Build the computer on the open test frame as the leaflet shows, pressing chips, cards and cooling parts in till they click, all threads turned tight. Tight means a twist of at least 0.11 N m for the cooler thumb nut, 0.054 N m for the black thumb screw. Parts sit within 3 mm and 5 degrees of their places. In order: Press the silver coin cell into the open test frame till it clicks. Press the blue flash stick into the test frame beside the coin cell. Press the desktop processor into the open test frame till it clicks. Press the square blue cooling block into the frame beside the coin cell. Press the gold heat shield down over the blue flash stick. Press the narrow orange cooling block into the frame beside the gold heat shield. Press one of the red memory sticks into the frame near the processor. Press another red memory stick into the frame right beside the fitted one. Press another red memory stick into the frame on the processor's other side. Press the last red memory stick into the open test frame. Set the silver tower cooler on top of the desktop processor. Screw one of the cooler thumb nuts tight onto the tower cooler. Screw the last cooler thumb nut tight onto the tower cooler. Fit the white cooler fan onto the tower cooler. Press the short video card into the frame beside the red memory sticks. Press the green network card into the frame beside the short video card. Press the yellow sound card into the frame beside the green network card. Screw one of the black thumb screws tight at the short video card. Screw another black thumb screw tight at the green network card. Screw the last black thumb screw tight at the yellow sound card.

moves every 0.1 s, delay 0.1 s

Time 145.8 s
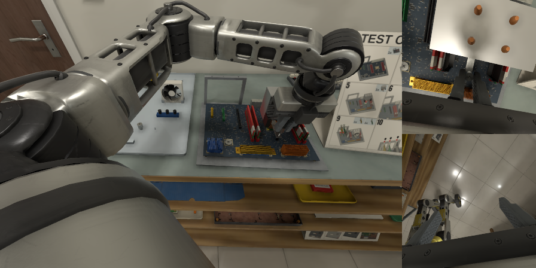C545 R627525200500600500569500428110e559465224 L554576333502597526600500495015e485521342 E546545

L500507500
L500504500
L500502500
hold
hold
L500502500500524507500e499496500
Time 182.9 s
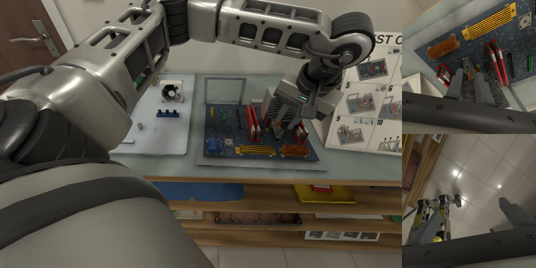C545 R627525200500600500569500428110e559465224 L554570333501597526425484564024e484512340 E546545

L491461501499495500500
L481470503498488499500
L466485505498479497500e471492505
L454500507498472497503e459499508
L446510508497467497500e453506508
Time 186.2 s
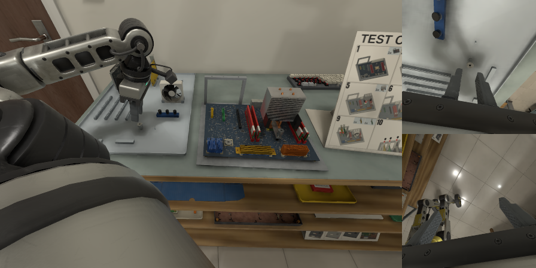C545 R627525200500600500569500428110e559465224 L450577348474597501497500400027e401534314 E546545

L500521500e499495499
L500517500
L500511500
hold
hold
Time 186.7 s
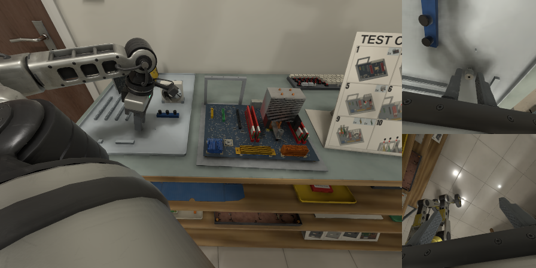C545 R627526200500600500569500428110e559465224 L450586348474597501497500400027e401533314 E546545

L500500500
L500500500500500500483
hold
hold
hold
hold
L500500500500500500494
L500500500500500500504
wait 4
L500495500
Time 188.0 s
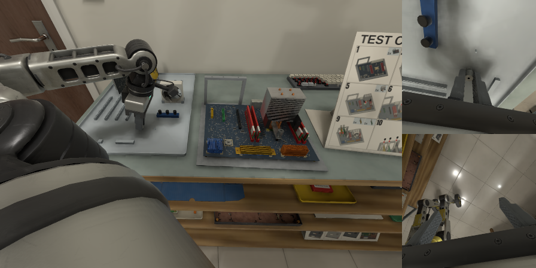C545 R627526200500600500569500428110e559465224 L450587348474597501497500400015e401532314 E546545

L501490500
L505482500500499500500
L511477501500496500500
L525476504501490499500
L538479505501484498500
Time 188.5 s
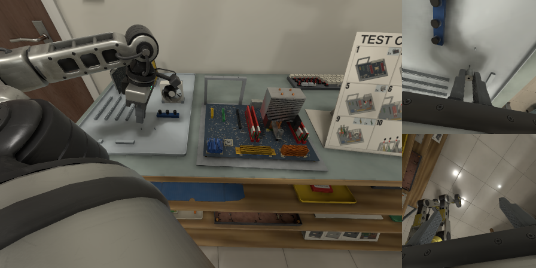C545 R627526200500600500569500428110e559465224 L454578349475597500502500400015e403532316 E546545

L549482506501480497500
L553483507501477497500
L555483507501476497500
L556484507501476497500
L556484507501477498500
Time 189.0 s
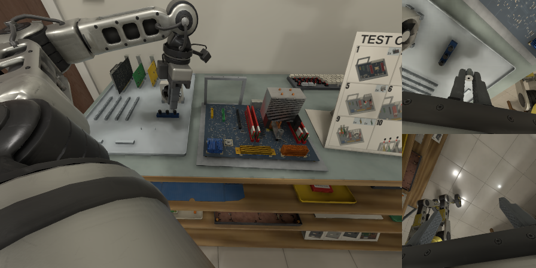C545 R627526200500600500569500428110e559465224 L480569352481598493540501408015e421526333 E546545

L555484507500477498500e547484520
L555484507500476499500e548483516
L555483508500476499500e548485512
L556483507499476499500e548487508
L556484507499476499500
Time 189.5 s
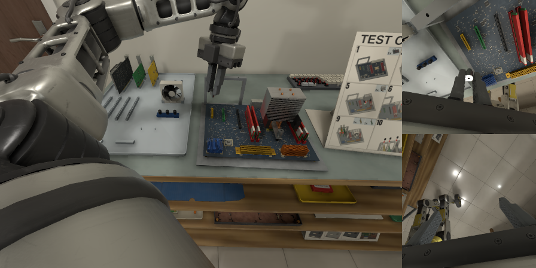C545 R627526200500600500569500428110e559465224 L510560356487598485575500434015e446518343 E546545

L555484507499477500500
L555485507499477500500
L553491507498477501500
L550501507498479501500
L543519506498482501500
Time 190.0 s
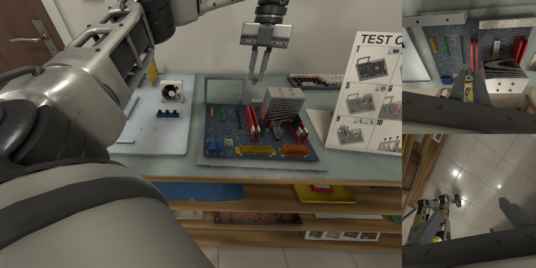C545 R627526200500600500569500428110e559465224 L539553359494597477596499471015e475512343 E546545

L535534505499485501500
L526543505499488501500
L520543504499491500500
L513533503500495500500
L506521501500498500500
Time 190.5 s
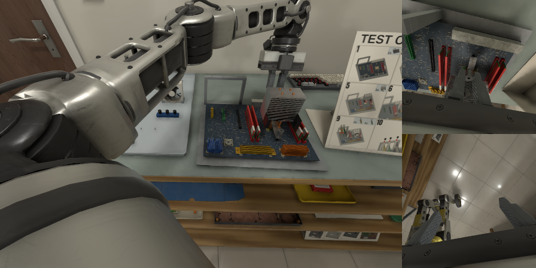C545 R627526200500600500569500428110e559465224 L555571361498596474600500493015e494520338 E546545

L502509501
hold
hold
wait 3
L499500500
hold
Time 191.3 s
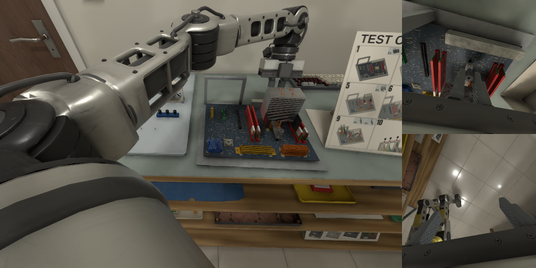C545 R627526200500600500569500428110e559465224 L556575362499597474600500494015e496523337 E546545

hold
hold
L500502499
L500504499
L500506500
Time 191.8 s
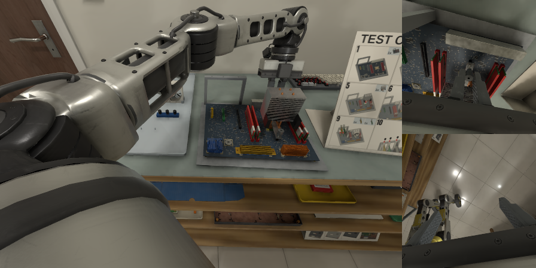C545 R627526200500600500569500428110e559465224 L556575362499597474600500494015e495523337 E546545

L500508500
L500507500
L500505500
L500502500
hold
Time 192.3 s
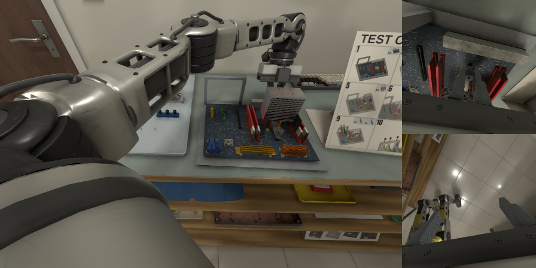C545 R627526200500600500569500428110e559465224 L556578362499597474600500494015e495525338 E546545

hold
L500501500500523494500
L500501500499546487500
L500501500499557484500
L500501500499558484500
L500501500498558483500
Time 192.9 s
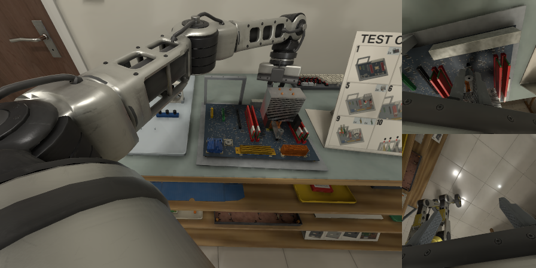C545 R627526200500600500569500428110e559465224 L556578362498597474582487445016e496525337 E546545

L500501500498558483500
L499502500498558484500
L499502500498558484500
L499502500498558485500
L499502500498558485500
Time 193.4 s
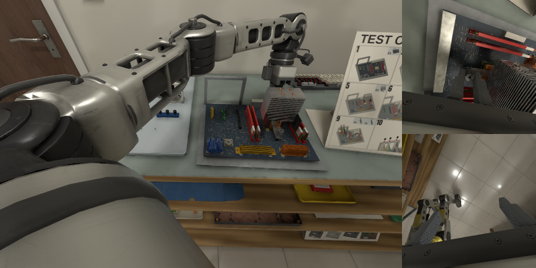C545 R627526200500600500569500428110e559465224 L556578362499597475487475404017e495526338 E546545

L499502500498558485500
L500502500498558485500
L500502500499558485500
L500502500499558485500
L500502500499558485500
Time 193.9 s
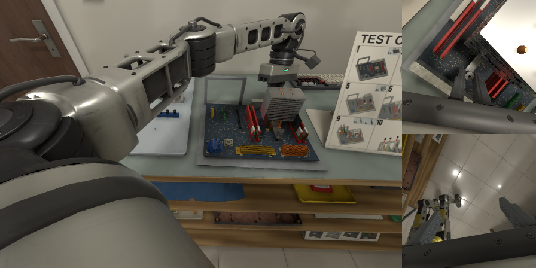C545 R627526200500600500569500428110e559465224 L556578362499597474406490467015e495527338 E546545

L500502500499558485500
L500502499499558484500
L500501500499555485510
L499501500499535490507
L500501500499513495500
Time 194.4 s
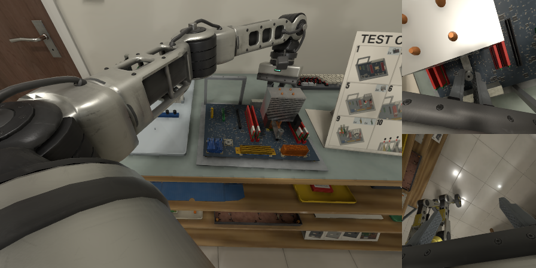C545 R627526200500600500569500428110e559465224 L556578362498597475425515565025e496528337 E546545

hold
hold
hold
L500499500501476507500
L500499500501452513500
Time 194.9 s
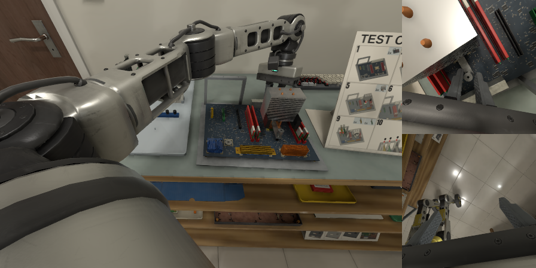C545 R627526200500600500569500428110e559465224 L556579362499597474434519573022e495528338 E546545

Re500500501 L500500499501441516500e500495500
L500500500501441516500
L500500500501441516500
L500500500501440515500
L500500500501440515500
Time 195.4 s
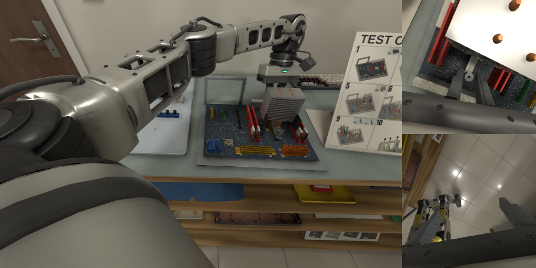C545 R627526200500600500569500428110e559465224 L556579362498597474404491474022e495527338 E546545

L500500500501441516500
L500500500501441516500
L500500500501440516500
L500500500501440516500
L500500500501441516500
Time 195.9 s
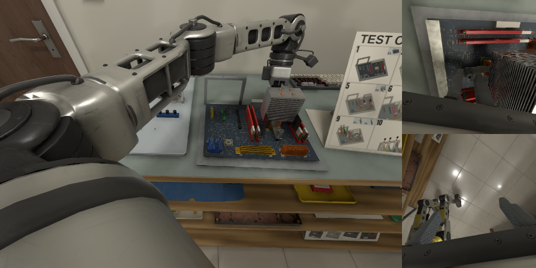C545 R627526200500600500569500428110e560465224 L555579362498597474484474405022e495526338 E546545

L500500500501441515500
L500500500501440515500
L500500500501440516500
L500500500501441516500
L500500500501441516500
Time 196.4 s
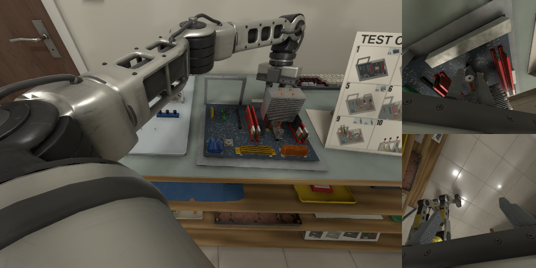C545 R627526200500600500569500428110e560465224 L556578362499597474582486444022e495526338 E546545

L500500500501440516500
L500500500501440516500
L500500500501441516500
L500500500501441516500e502495499
L500500500501441515500
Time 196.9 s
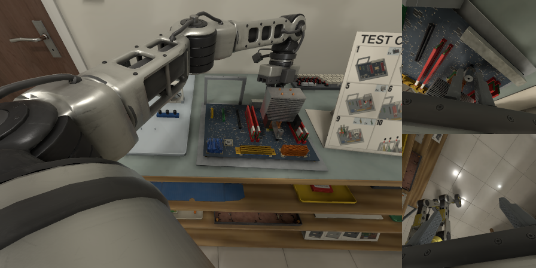C545 R627526200500600500569500428110e559465224 L556579362498597474587514547022e495525338 E546545

L500500500501440515500
L500500500500440516500
L500500500500441516500
L500500500501445515488
L500500500501465509500
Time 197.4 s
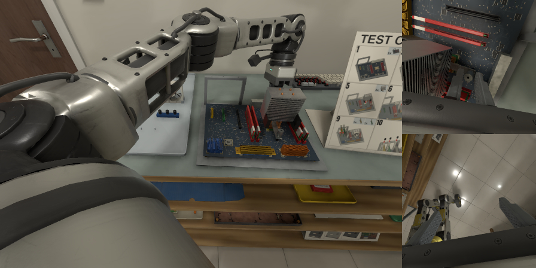C545 R627526200500600500569500428110e559465224 L556579362499597474505526596022e495523337 E546545

L500500500500486503500
hold
L500500500499500500493
hold
hold
L500500500499524494500
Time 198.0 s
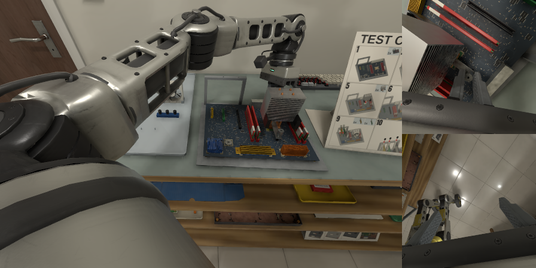C545 R627526200500600500569500428110e560465224 L556579362499597475473524593016e495523338 E546545

L500500500499548487500
L500500500498559484500
L500500500498560484500
L500500500498560484500
L500500500498559484504
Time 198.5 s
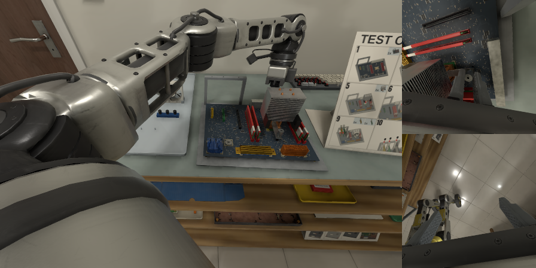C545 R627526200500600500569500428110e560465224 L556578362499597475559521578016e495524338 E546545

L500501500498559485500
L499501500499559485500
L500501500499560485504
L500501500499560485500
L500500500499560484500
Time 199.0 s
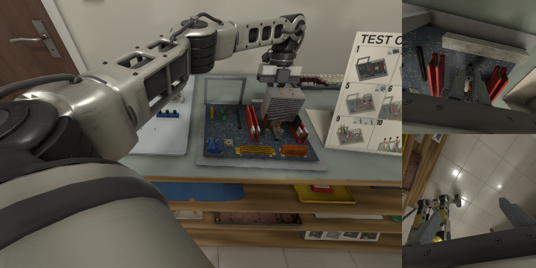C545 R627526200500600500569500428110e559465224 L556579362498597474598497482014e495525338 E546545

L500500500499559482500
L500500500498559483500
L500500500498560483500
L500501500498560483500
L500501500498559483504
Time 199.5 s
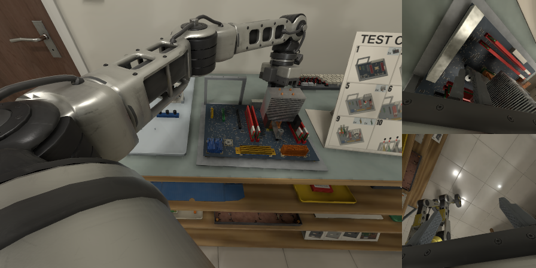C545 R627526200500600500569500428110e559465224 L556578362498597475526476406016e495526338 E546545

L500501500498559484500
L500501500498560484500
L500501500498560484500
L499501500498560485500
L499501500499559485500
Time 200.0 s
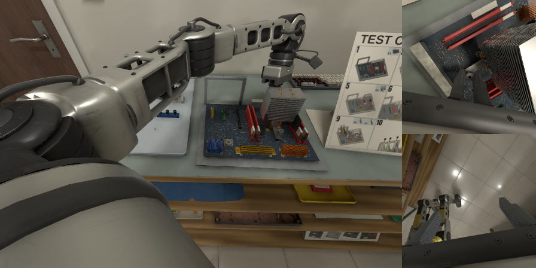C545 R627526200500600500569500428110e560465224 L556578362499597474424483437016e495527338 E546545

L499502500499559485500
L500502500499560485504
L500501500499560485500
L500501500499559484500
L500501500498555484510
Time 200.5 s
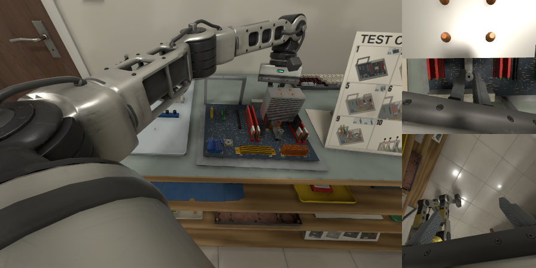C545 R627526200500600500569500428110e559465224 L555579362498597475408508539015e495528338 E546545

L500500500499536490507
L500500500
L500499500500502499500
L500500500
hold
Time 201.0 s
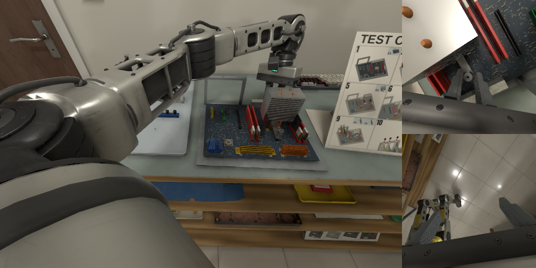C545 R627526200500600500569500428110e560465224 L555579362498597474434518573022e495529338 E546545

hold
hold
Re500500500 L500500500500476506500e500496500
L500500500501452513500
L500499500501442516500
L500500499501441516500
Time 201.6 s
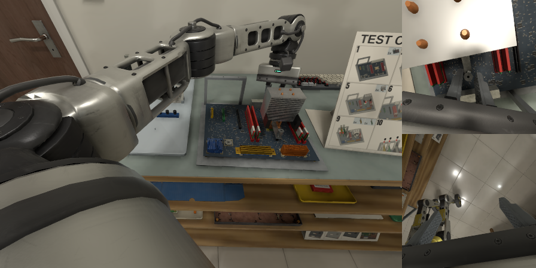C545 R627526200500600500569500428110e560465224 L556579362498597474408508537022e495527338 E546545

L500500500501440516500
L500500500501440515500
L500500500501441515500
L500500500501441516500
L500500500501441516500
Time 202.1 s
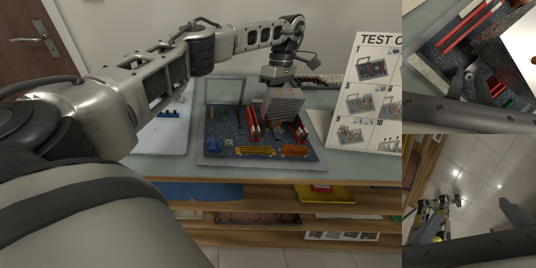C545 R627526200500600500569500428110e560465224 L555579362499597474425482436022e495527338 E546545

L500500500501440516500
L500500500501440516500
L500500500501441516500
L500500500501441515500
L500500500501440515500
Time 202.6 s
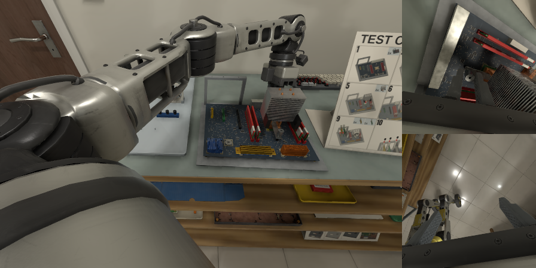C545 R627526200500600500569500428110e559465224 L555579362498597474528475407022e495526338 E546545

L500500500501440516500
L500500500501441516500
L500500500501441516500
L500500500501440516500e500493499
L500500500501440516500
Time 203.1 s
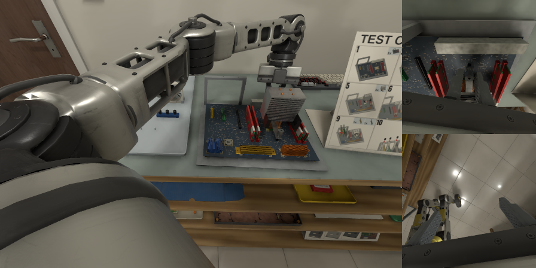C545 R627526200500600500569500428110e559465224 L555579362499597474596494473022e495526338 E546545

L500499500501441516500
L500500500500441516500
L500500500500440515500
L500500500501441516500
L500500500501441516500
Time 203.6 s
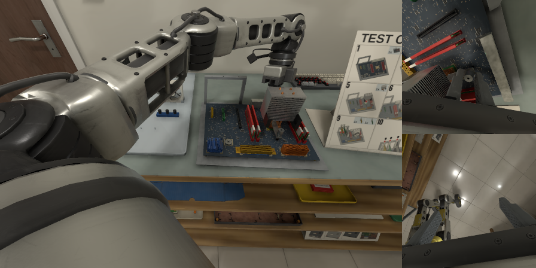C545 R627525200500600500569500428110e559465224 L555578362499597474557522579022e495523338 E546545

L501500500501441516500
L500500500501444515488
L500500500500464510500
hold
L500500500500498500500
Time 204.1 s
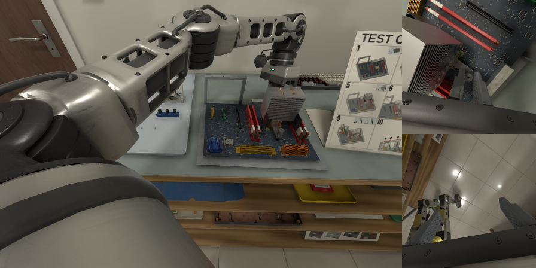C545 R627525200500600500569500428110e559465224 L556578362498597474473524593016e496522337 E546545

hold
L500500500500500500493
hold
hold
L500500500498524493504
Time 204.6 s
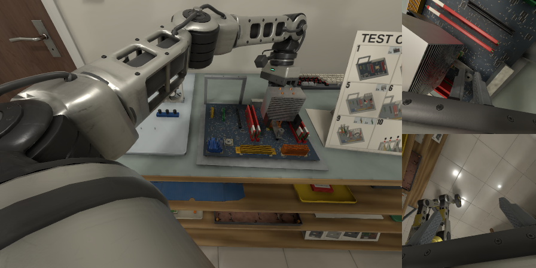C545 R627525200500600500569500428110e559465224 L556578362498597475472523593016e495522337 E546545

L500500500498549487500
L500500500498559484500
L500501500498559484500
L500501500498559484500
L499501500499559484500
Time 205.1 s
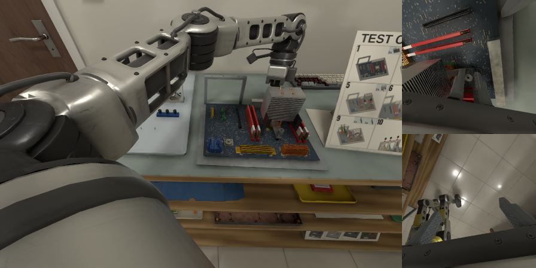C545 R627525200500600500569500428110e560465224 L556578362499597475559521578016e495523338 E546545

L499501500499560484500
L499501500499560485500
L500501500499559485504
L500501500499559485500
L500501500499560484500
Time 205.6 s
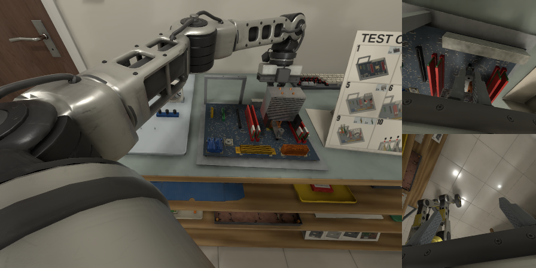C545 R627525200500600500569500428110e559465224 L556578362499597474600499493015e495525338 E546545

L500500500499560483500
L500500500499560483500
L500500500498559483500
L500501500498559483500
L500501500498560483504
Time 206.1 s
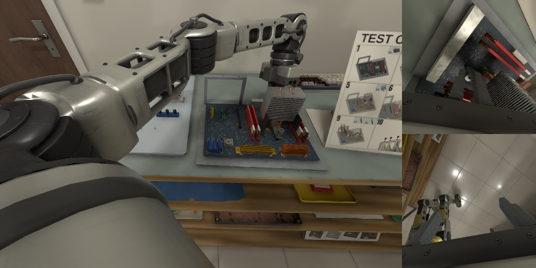C545 R627525200500600500569500428110e559465224 L556578362498597475527477407016e495526338 E546545

L500501500498560484500
L500501500498560485500
L500501500498559485500
L500501500498559484500
L500501500498560484500
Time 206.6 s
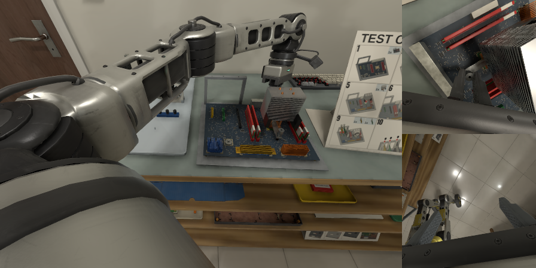C545 R627525200500600500569500428110e559465224 L556578362499597475425483437016e495527338 E546545

L499501500499560485500
L499502500499559485504
L500501500499559485500
L500501500499560484500
L500501500499556485510
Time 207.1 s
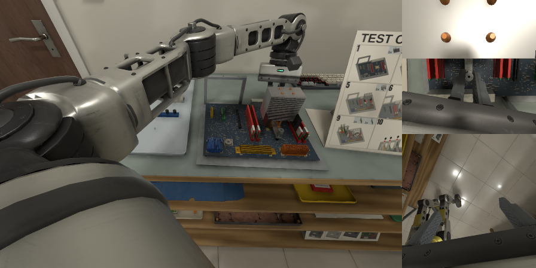C545 R627525200500600500569500428110e559465224 L555578362498597474404506528015e495528338 E546545

L500501500499536490507
hold
L500499500
L500499499499500499500
hold
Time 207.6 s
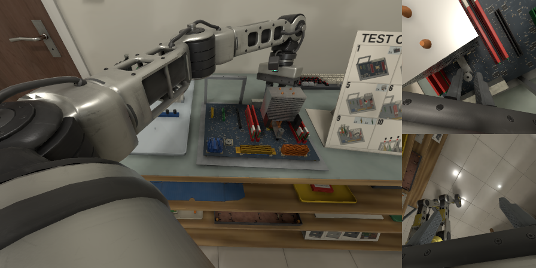C545 R627525200500600500569500428110e559465224 L555578362498597475434518573022e495528338 E546545

L500500500500500500500
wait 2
Re500499500 L500500500500476506500e500495500
L500500500501452513500
L500500500501441516500
L500500500501441516500
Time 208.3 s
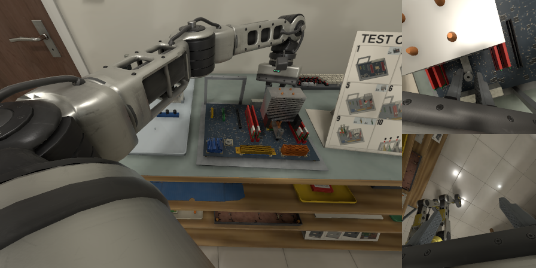C545 R627525200500600500569500428110e559465224 L555579362499597474412511547022e495527338 E546545

L500500500501441516500
L500500500501440516500
L500500500501440516500
L500500500501441515500
L500500500501441515500
